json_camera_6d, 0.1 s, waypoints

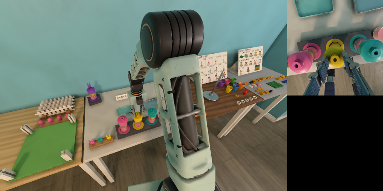R -39 116 741, 0 74 67, 91 -28 32, 40. Base. Camera 740, 0 -75 -66
{"arm": {"position": [-0.039, 0.116, 0.741], "rotation": [-0.421, -0.608, 0.673, 0.907, -0.279, 0.315], "gripper": 0.040}, "base": [0.000, 0.000, 0.000]}

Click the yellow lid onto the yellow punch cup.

{"arm": {"position": [-0.039, 0.113, 0.738], "rotation": [-0.421, -0.607, 0.674, 0.907, -0.279, 0.315], "gripper": 0.040}, "base": [0.000, 0.000, 0.000]}
